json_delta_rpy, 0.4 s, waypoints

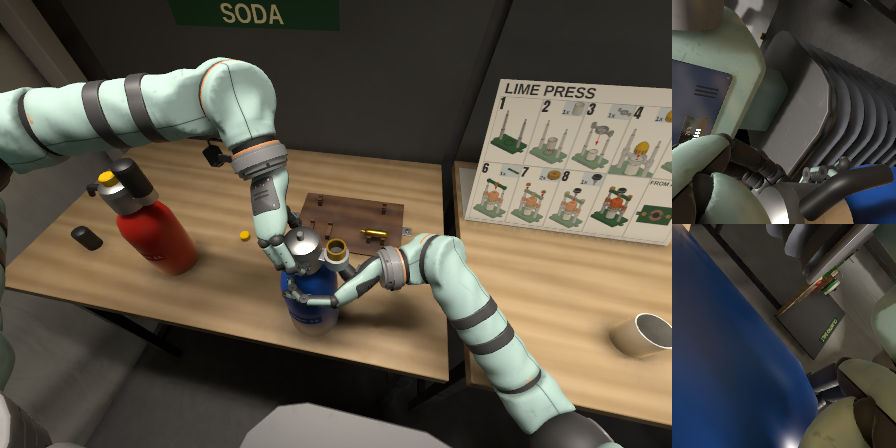R 348 121 172, 25 97 1, -97 25 -1, 58, tips 7 4 104, 17 82 106, 3 66 105. L 348 122 231, 10 -36 -93, 97 25 1, 47, tips 12 -7 104, 17 -67 105, 3 -66 105. Base. Head 12 43. Camera 150 17 558, 60 15 -78, 21 -98 -3

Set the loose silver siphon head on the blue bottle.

{"right": {"position": {"x": 1.2, "y": 1.0, "z": -3.0}, "rotation": {"roll": -0.7, "pitch": 0.7, "yaw": -0.3}, "grip": 0.54, "thumb": {"thumb_x": 9.9, "thumb_y": 31.1, "thumb_z": -3.0}, "index": {"index_x": -0.3, "index_y": -20.0, "index_z": 2.4}, "middle": {"middle_x": 1.1, "middle_y": -10.0, "middle_z": -2.9}}, "left": {"position": {"x": 0.1, "y": -1.1, "z": 5.2}, "rotation": {"roll": 8.2, "pitch": -4.7, "yaw": 0.2}, "grip": 0.70, "thumb": {"thumb_x": 0.2, "thumb_y": 5.4, "thumb_z": 0.0}, "index": {"index_x": -0.1, "index_y": -7.1, "index_z": 0.0}, "middle": {"middle_x": 0.1, "middle_y": -6.9, "middle_z": 0.0}}, "base": {"forward": 0.0, "left": 0.2, "turn_left": 0.0}, "head": {"pan": -0.2, "tilt": 0.0}}
